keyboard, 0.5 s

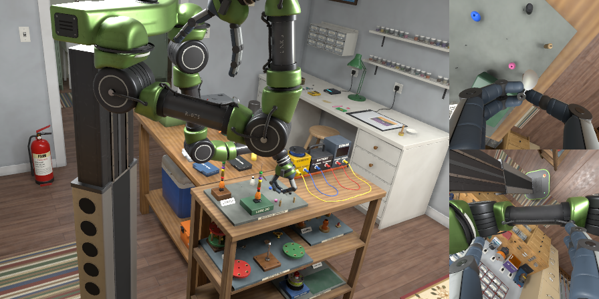R -24 207 926, -36 93 8, 89 37 -26, 126, tips 0 -75 145, 12 74 147, -12 74 147. L 331 935 1532, 0 100 0, 85 0 -52, 2, tips 0 10 129, 12 -9 131, -12 -9 130. Base. Camera 1884, 4 44 90, 100 -8 0

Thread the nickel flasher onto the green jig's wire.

L> a41 r103 s4 e1 x2 thumb 0 -2 0 index 0 1 0 middle 0 1 -1
